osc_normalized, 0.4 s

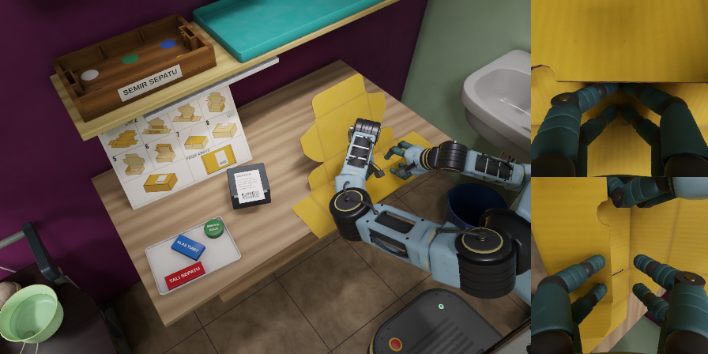R 473 -59 831, 71 1 -70, 70 0 71, 29, tips 18 -22 131, 19 22 131, -19 23 131, -19 -23 131. L 518 56 778, 3 0 -100, -1 100 0, 2, tips 18 10 131, 19 -9 131, -19 -9 131, -19 10 131. Base. Camera -1 688 1786, 54 -32 -78, -56 -82 -5

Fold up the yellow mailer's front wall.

[-0.193, 0.000, 0.082, -0.010, -0.153, 0.005, 0.42, 0.000, 0.000, 0.000, 0.000, 0.000, 0.000, 0.000, 0.000, 0.000, 0.000, 0.000, 0.000, 0.000, 0.000, 0.000, 0.000, 0.000, 0.000, 0.82, 0.000, 0.000, 0.000, 0.000, -0.006, -0.001, 0.000, 0.000, 0.000, 0.000, 0.000, 0.000, 0.000, 0.000, 0.000]
